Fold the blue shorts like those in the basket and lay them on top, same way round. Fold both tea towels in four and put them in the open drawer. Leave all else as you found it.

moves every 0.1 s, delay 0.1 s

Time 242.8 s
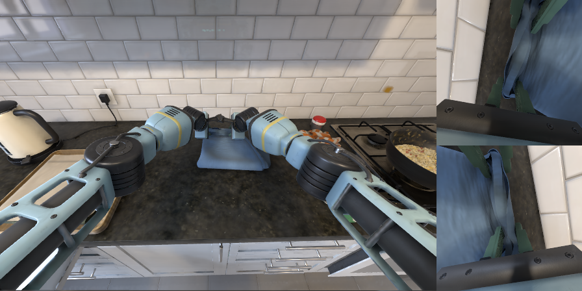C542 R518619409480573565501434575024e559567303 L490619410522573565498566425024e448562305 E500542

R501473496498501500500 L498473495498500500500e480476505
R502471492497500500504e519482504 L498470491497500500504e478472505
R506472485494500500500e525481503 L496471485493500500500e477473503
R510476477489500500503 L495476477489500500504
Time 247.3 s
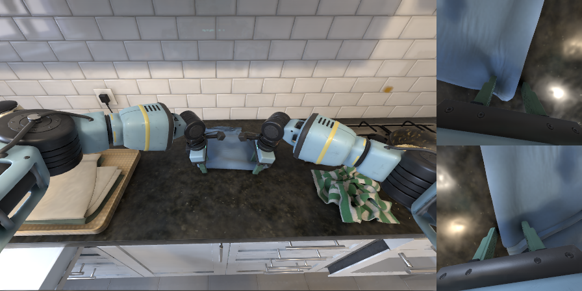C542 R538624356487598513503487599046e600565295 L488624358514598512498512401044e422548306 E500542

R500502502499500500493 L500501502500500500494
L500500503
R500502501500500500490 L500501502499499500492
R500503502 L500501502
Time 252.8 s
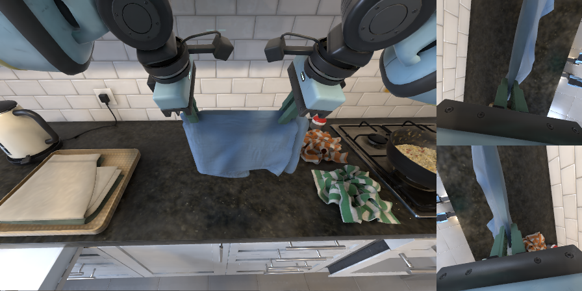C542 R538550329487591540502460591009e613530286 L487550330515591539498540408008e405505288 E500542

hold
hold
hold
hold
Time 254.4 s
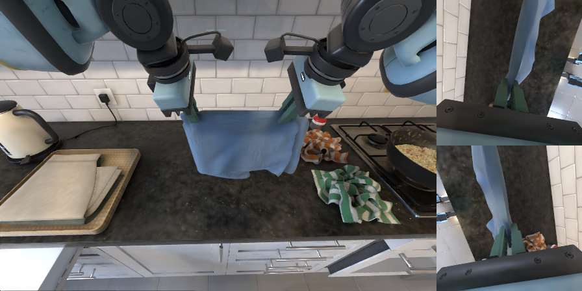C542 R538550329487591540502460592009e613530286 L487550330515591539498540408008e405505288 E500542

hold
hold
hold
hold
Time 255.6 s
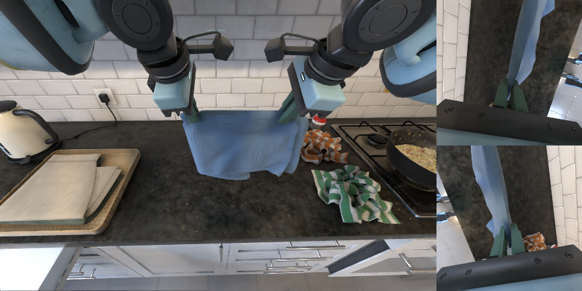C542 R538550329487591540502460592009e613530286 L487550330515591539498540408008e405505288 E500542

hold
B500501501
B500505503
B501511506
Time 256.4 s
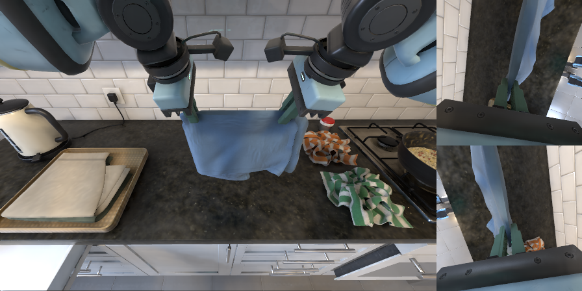C542 R538550329487591540502460592009e611530287 L487550330515591539498540408008e403505287 E500542

B501530516
B502533518
B502535519
B502536520
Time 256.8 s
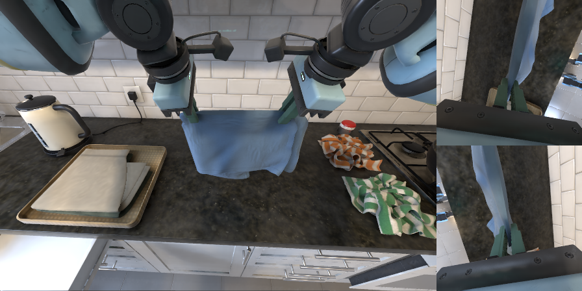C542 R538550329487591540502460591009e610530287 L487550330515591539498540408008e402505287 E500542

B501537520
B501537521
B501537521
B502536520
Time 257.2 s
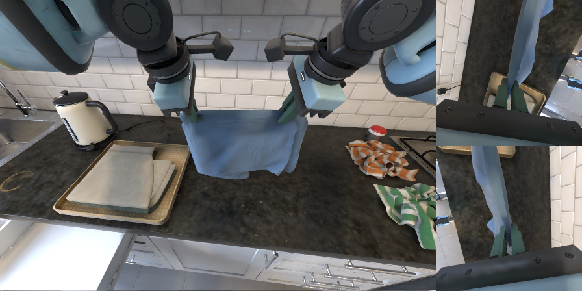C542 R538550329487591540502460592009e610530287 L487550330515591539498540408008e402505287 E500542

B502534518
B502532517
B501529516
B501526515
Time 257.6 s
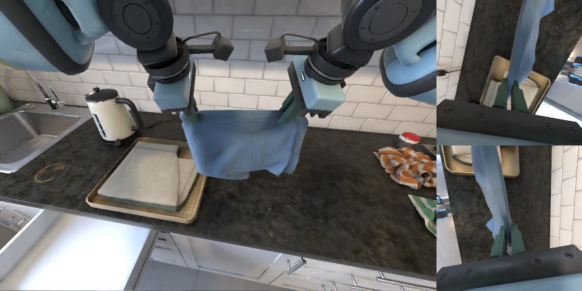C542 R538550329487591540502460592009e611530287 L487550330515591539498540408008e403505287 E500542

B501523513
B501519510
B501514508
B501509505
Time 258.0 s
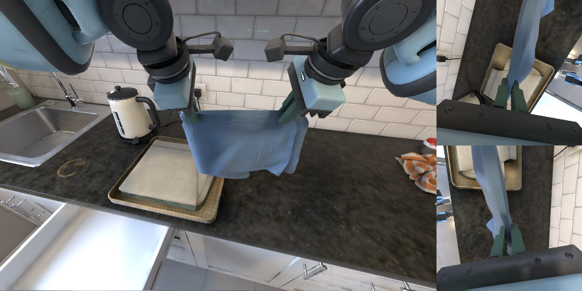C542 R538550329487591540502460592009e613530286 L487550330515591539498540408008e405505288 E500542

B500504503
hold
hold
hold
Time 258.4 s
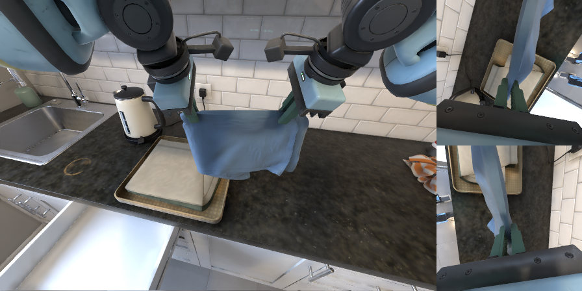C542 R538550329487591540502460592009e613530286 L487550330515591539498540408008e405505288 E500542

hold
R499500500 L499500500
hold
hold
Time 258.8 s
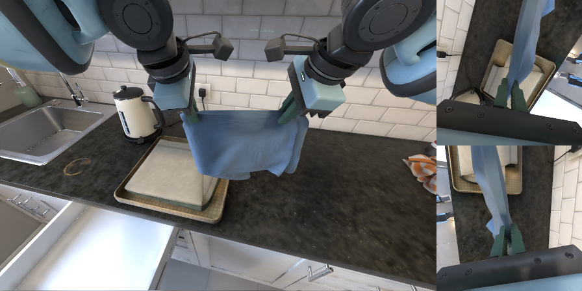C542 R538550329487591540502460592009e613530286 L487550330515591539498540408008e405505288 E500542

hold
hold
hold
hold
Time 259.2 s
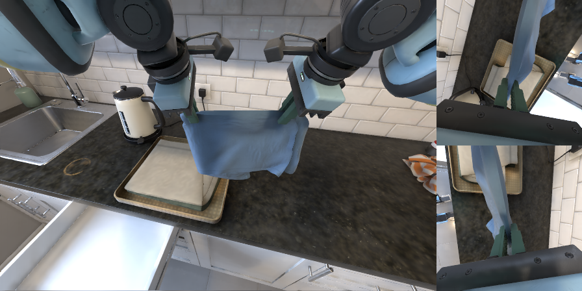C542 R538550329487591540502460592009e613530286 L487550330515591539498540408008e405505288 E500542

hold
hold
hold
hold
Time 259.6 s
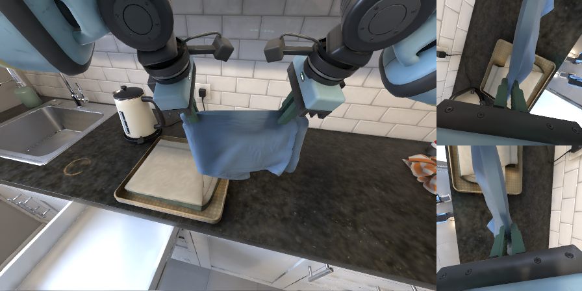C542 R538550329487591540502460592009e613530286 L487550330515591539498540408008e405505288 E500542

hold
hold
hold
hold
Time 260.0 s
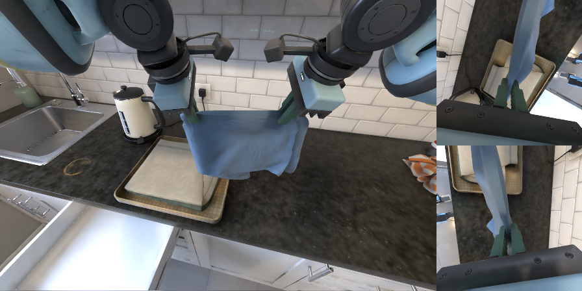C542 R538550329487591540502460592009e613530286 L487550330515591539498540408008e405505288 E500542

hold
hold
hold
hold
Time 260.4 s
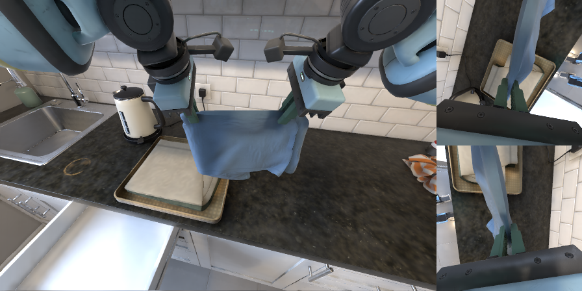C542 R538550329487591540502460592009e613530286 L487550330515591539498540408008e405505288 E500542

hold
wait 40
R489498507501501499500 L488498508501502499500
R477497513502503499500 L476497516502503498500
R471497516502504498500 L469497521502503498500
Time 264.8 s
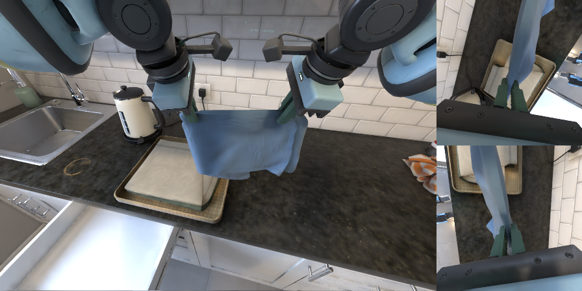C542 R535550331488590541503459591009e607529290 L484550332516590539496540409008e400507287 E500542

R472497517503504498500 L470496521503504498500
R475497516503504498500 L474496521503504498500
R476496515503504498500 L475496522503503498500e483509493
R476497516503504498500 L476497523503503498500e485508494
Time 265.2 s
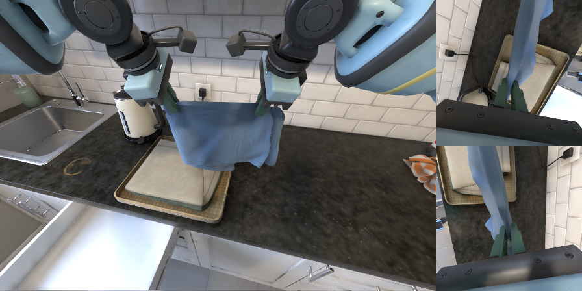C542 R523549338493589544507456590009e595526296 L473549341521589541493544410008e392512284 E500542

R476498516503504498500 L475497523503503498500e487509495
R476499516502504499500 L476499523503503499500
R477499516502503499500 L478498523503504499500
R479498516503503499500 L480498524503504499500
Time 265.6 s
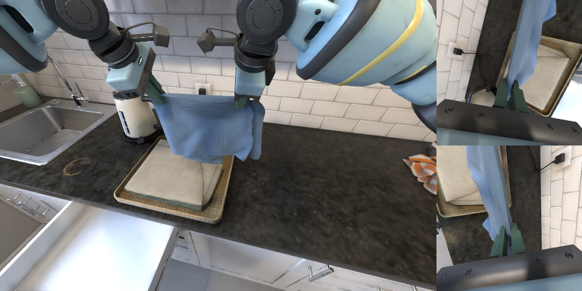C542 R513548345498588547511453588009e583524299 L463548351525587543489547412008e387516283 E500542

R479499517504503500500e476494503 L480499524504503500500
R480499520505503501500 L481498526504502501500
R481499522505503501500 L483499527504502501500
R483500523504503501500 L485500529504503501500
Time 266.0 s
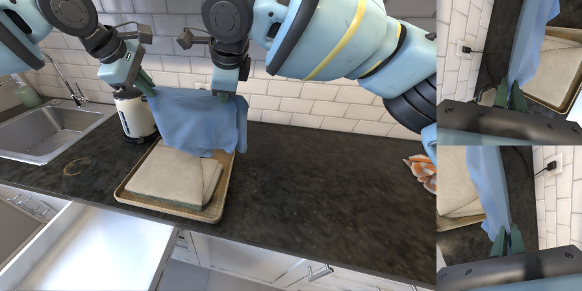C542 R504548353500585552515448584009e573522301 L454548362527584546485551415008e387520284 E500542

R484500525504502501500 L485500530504503501500e506504507
R485499526504502501500 L487498531504502500500e508502507
R486500526504503501500 L488499531504502500500e509504508
R487500527504503501500 L489500532504502501500e512505510
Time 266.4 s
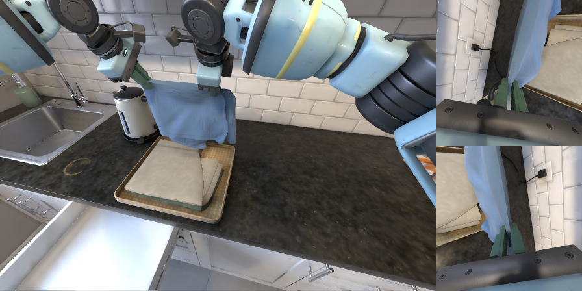C542 R497548364501583556519444581009e563523302 L448548376528582549481555419008e390522288 E500542

R489501526504502501500 L490500530504502501500
R493499516 L494499519503502501500
R498499506501501500500
hold
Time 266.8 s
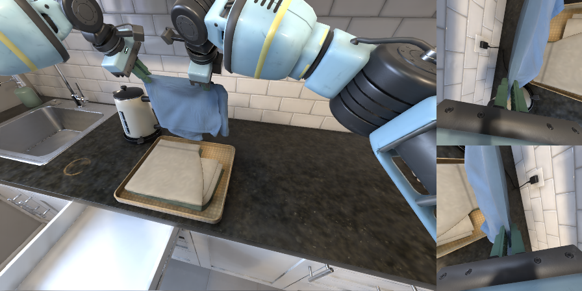C542 R494548372502581559521442578009e556524301 L445548386529581552478558422008e394523291 E500542

R500499499501500500500
L500500500
hold
hold
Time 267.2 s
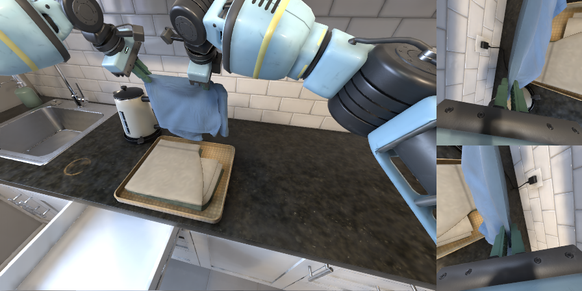C542 R494548372502580560521441578009e556524302 L445548386529580552478558422008e394523291 E500542

hold
hold
hold
hold
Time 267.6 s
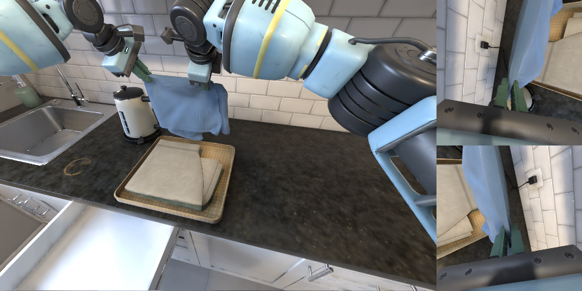C542 R494548372502580560521441578009e556524302 L445548386529580552478558422008e394523291 E500542

hold
hold
hold
hold
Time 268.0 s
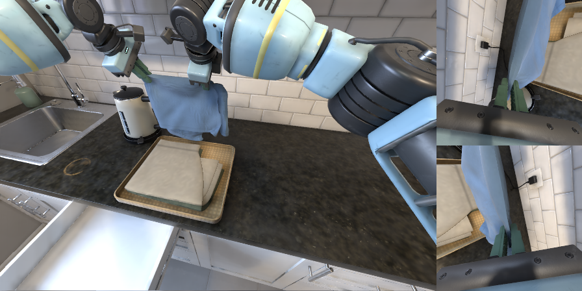C542 R494548372502580560521441578009e556524302 L445548386529580552478558422008e394523291 E500542

hold
hold
hold
hold
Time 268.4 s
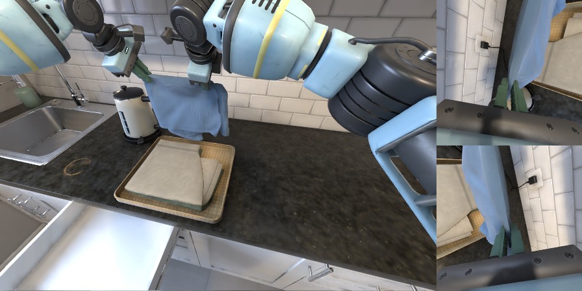C542 R494548372502580560521441578009e556524302 L445548386529580552478558422008e394523291 E500542

hold
hold
hold
hold
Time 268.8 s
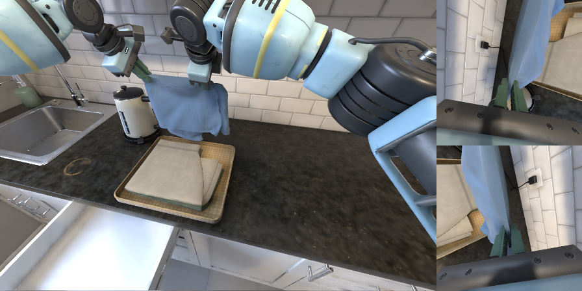C542 R494548372502580560521441578009e556524302 L445548386529580552478558422008e394523291 E500542

hold
hold
hold
hold
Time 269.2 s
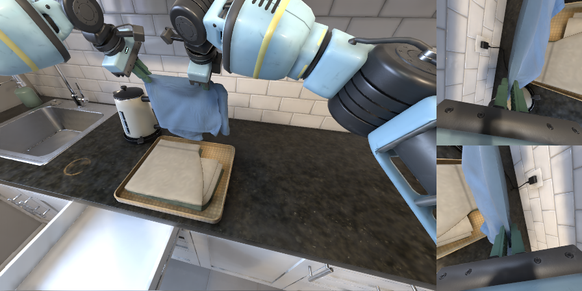C542 R494548372502580560521441578009e556524302 L445548386529580552478558422008e394523291 E500542

hold
hold
hold
hold
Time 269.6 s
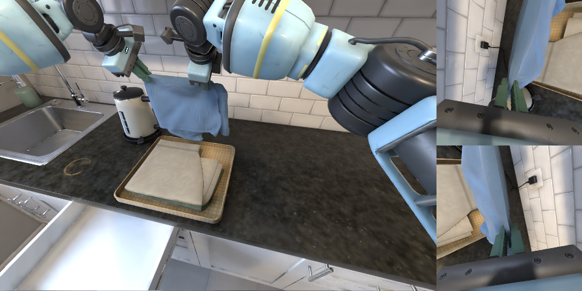C542 R494548372502580560521441578009e556524302 L445548386529580552478558422008e394523291 E500542

hold
hold
hold
hold
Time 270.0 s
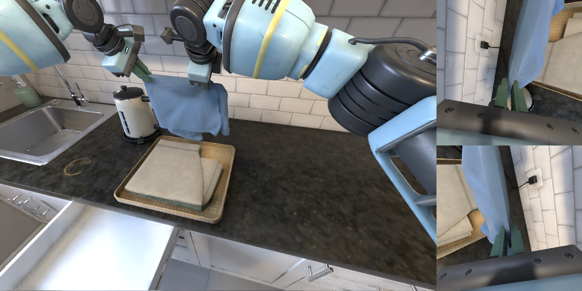C542 R494548372502580560521441578009e556524302 L445548386529580552478558422008e394523291 E500542

hold
hold
hold
hold
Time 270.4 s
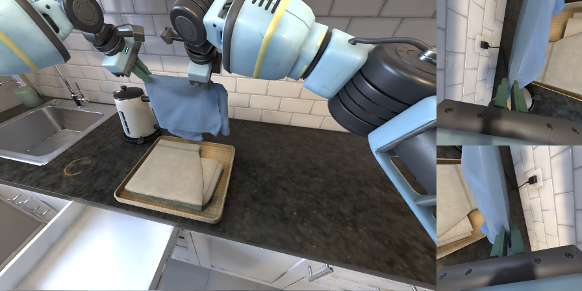C542 R494548372502580560521441578009e556524302 L445548386529580552478558422008e394523291 E500542

hold
hold
hold
hold
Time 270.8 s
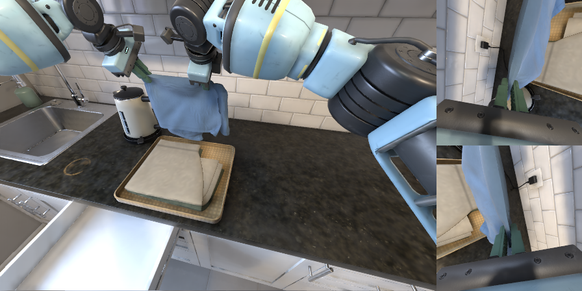C542 R494548372502580560521441578009e556524302 L445548386529580552478558422008e394523291 E500542

hold
hold
hold
hold
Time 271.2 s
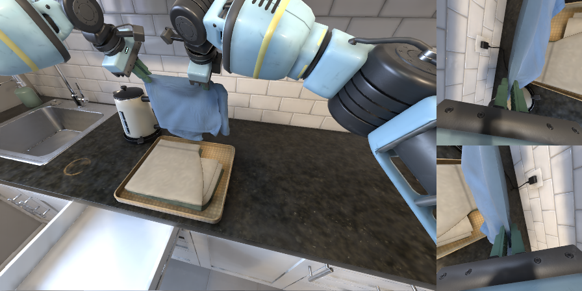C542 R494548372502580560521441578009e556524302 L445548386529580552478558422008e394523291 E500542

hold
hold
hold
hold
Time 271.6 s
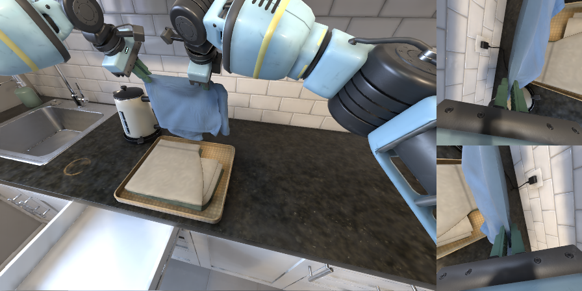C542 R494548372502580560521441578009e556524302 L445548386529580552478558422008e394523291 E500542

hold
hold
hold
hold
